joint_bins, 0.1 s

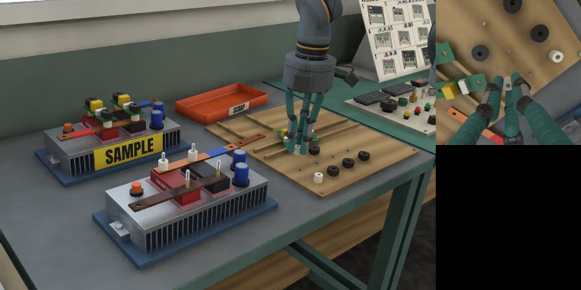R joints 45 57 43 116 -6 26 -109, 107 -438 47, 1 2 -100, 0 100 2, 15. Torso joints 803. Camera 829 139 494, -58 -68 -45, -78 63 6

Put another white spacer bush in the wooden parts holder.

128 129 132 128 129 124 128 24 128
